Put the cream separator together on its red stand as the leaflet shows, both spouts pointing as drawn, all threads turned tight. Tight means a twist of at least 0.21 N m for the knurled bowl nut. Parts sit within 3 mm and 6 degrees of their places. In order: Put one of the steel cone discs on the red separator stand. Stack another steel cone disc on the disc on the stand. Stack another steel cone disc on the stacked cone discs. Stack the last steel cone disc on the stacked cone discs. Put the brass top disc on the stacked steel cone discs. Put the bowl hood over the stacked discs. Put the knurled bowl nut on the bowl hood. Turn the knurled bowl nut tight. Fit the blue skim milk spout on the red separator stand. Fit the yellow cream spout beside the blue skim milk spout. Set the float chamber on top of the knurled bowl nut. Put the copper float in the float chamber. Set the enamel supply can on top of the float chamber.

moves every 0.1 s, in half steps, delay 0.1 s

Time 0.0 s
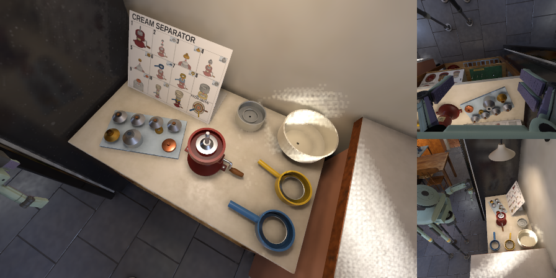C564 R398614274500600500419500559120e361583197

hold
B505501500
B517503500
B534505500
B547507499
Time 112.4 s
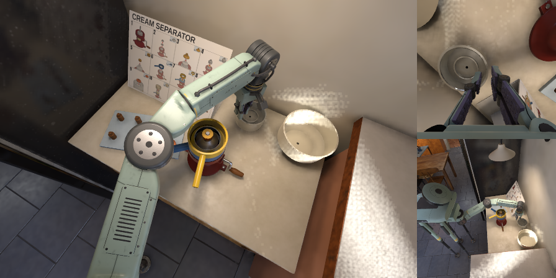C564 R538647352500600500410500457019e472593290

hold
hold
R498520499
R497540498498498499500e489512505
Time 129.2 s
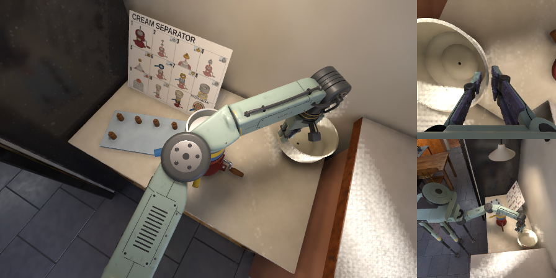C564 R574644325504600501402504482020e491591284

R500522500e494502501
hold
hold
R500500500
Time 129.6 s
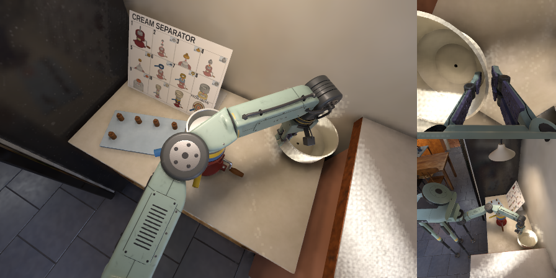C564 R574649325504600501402504482020e491593285

R500500500500500500480
R500500500
hold
hold
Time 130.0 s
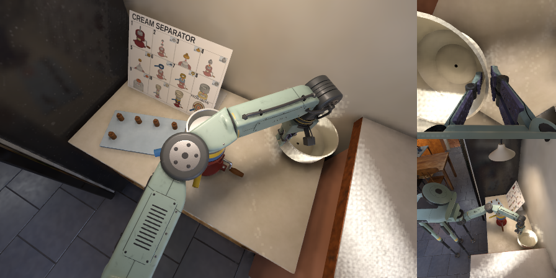C564 R574649325504600501402504482013e491593285

hold
hold
hold
hold
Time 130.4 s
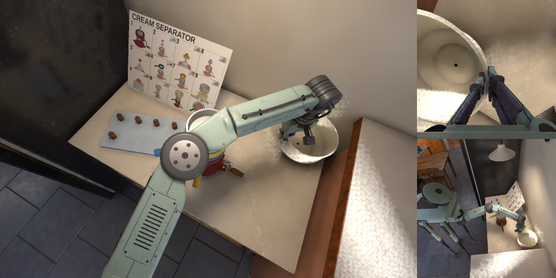C564 R574649325504600501402504482004e490593285

hold
hold
R500496500
R500482500e499482502
R500464500e499464502
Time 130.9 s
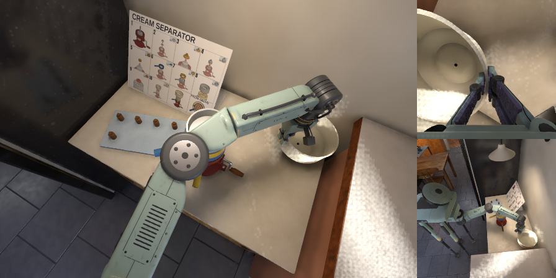C564 R574649325504600501402504482004e491593285

R500450500e497450500
R501450498e493452502
R502460501e493462502
R502476501501500496500
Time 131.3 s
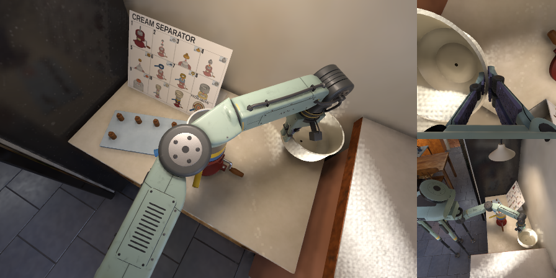C564 R574640325503600500402503482004e491585285

hold
hold
hold
hold
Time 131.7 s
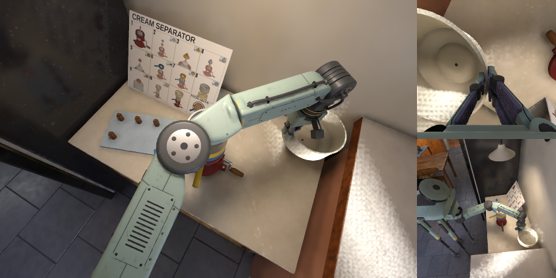C564 R574639325504600501402504482004e491582285

R497468498
R494438495
R482410487
R468400479e464446496
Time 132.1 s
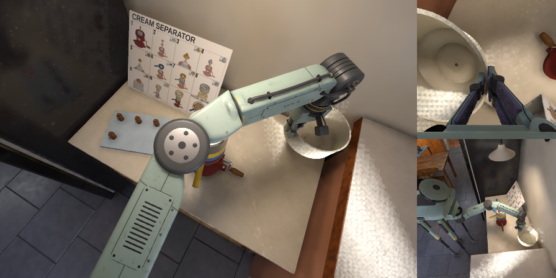C564 R573631324504600501402504482004e490580284

R452396470e445438497
R444404461e432442498
R434414454e422460505
R427422454e418468504
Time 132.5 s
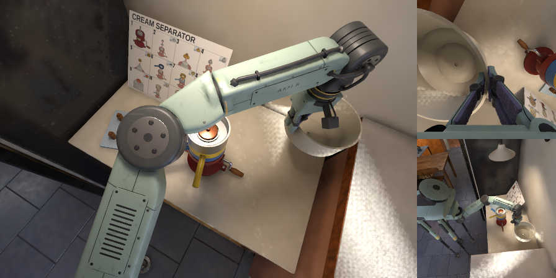C564 R563611318504600501402504482004e481569284

R420430454e414470502
R413432453e413482503
R409438458
R406444463
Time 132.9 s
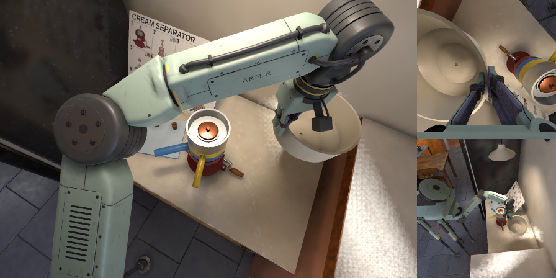C564 R547597308504600502402505482004e463563284

R401446470
R398450477
R393452486
R392454492e411488472
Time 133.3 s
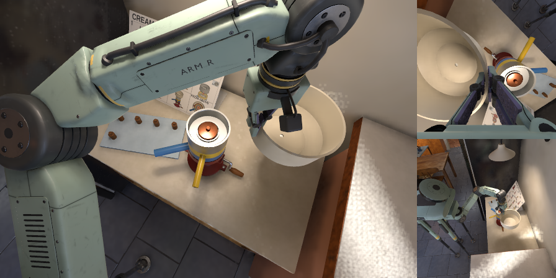C564 R526587302504600501402504482004e445560282

R392458502e417492471
R390462509500498497500e420498471
R387468516e421502469
R386474521e423500463
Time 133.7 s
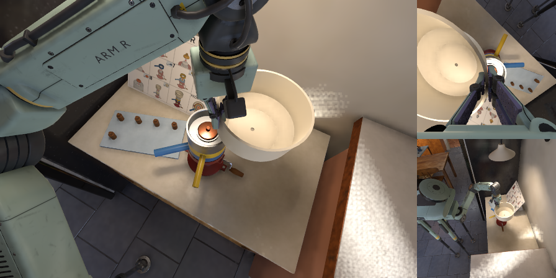C564 R505579303505600501402505482004e428558276

R391490524e428508467
R402508525e434520474
R433526520
R462534512
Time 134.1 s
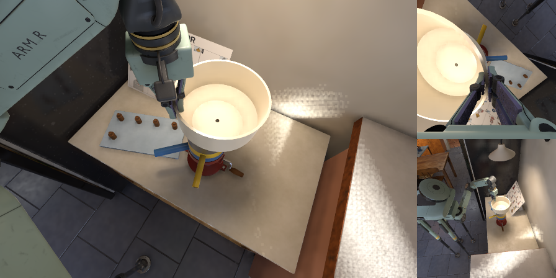C564 R483578308504600501402505481004e413560269

R486524502
hold
R500498500
hold
R500500500
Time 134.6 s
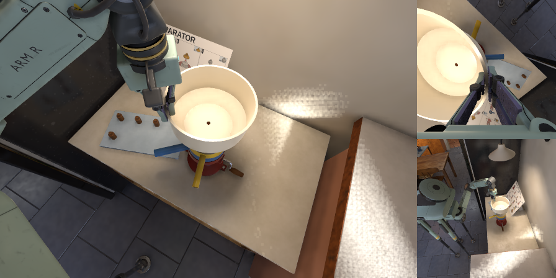C564 R480583308504600501402504481004e408564269

R499508502501500496500
R500518503504500495500
R500522503
R500520500
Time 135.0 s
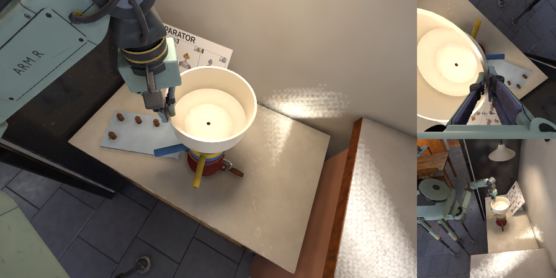C564 R480585309505600502402505481004e407566269

R500510500
hold
R500498500
hold
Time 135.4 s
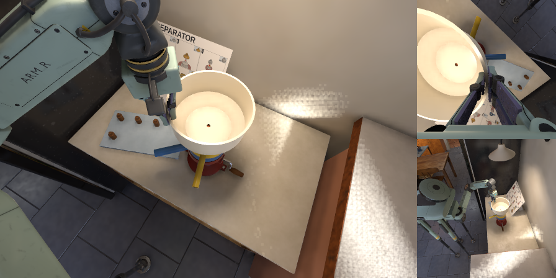C564 R480588309505600502402506481004e406567269

hold
hold
R500500500500500500512
hold
hold
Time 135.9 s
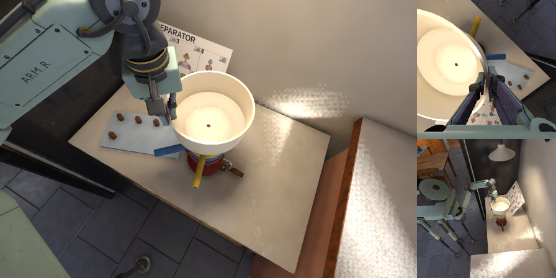C564 R480588309505600502402505481009e406567269

hold
hold
hold
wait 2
R500478500500500500514
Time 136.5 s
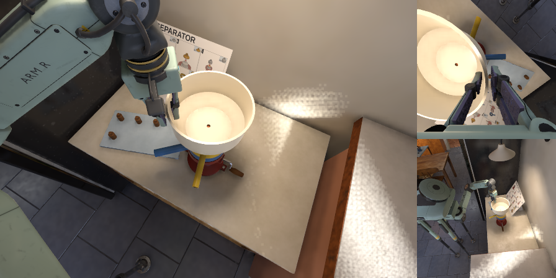C564 R480588309505600502402506481018e406567269

R500454500e514476495
R500440500e519466491
R496440499501500498500e516474495
R485448497506500492500e496492492
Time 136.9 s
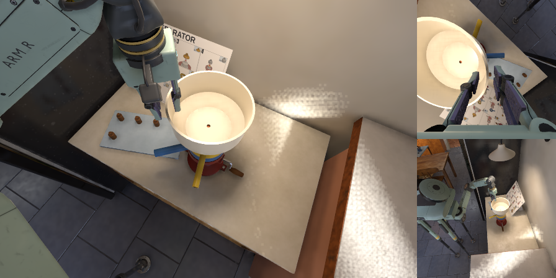C564 R480579309506600502402506481032e408563268

R474460496512500487500e473514490
R453476493511500488500e453520476
R440488491509500491500e447514464
R428494490508500493500e441510449
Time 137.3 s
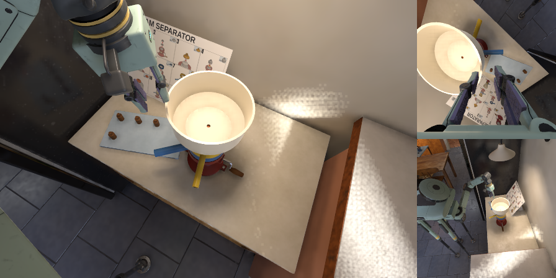C564 R473572308513599509403515482032e404564266

R427494488505500494500e443510446
R434494489505500494500e451502445
R451496492e467504461
R474498496501500498500e483504480
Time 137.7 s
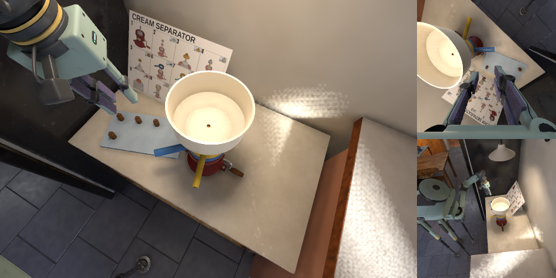C564 R459571305518597513404520483032e393566255

hold
hold
hold
hold
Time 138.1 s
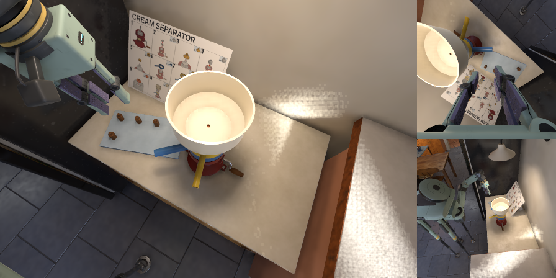C564 R457570305519597513404521483032e391567252

hold
hold
hold
hold
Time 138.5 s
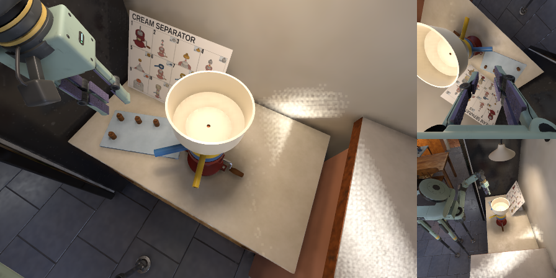C564 R457570305518597513404521483032e391567252

hold
hold
hold
hold
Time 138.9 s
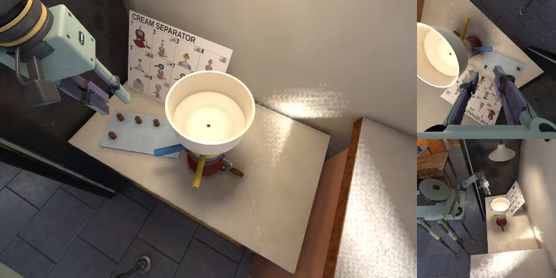C564 R457570305518597513404521483032e391567252

done
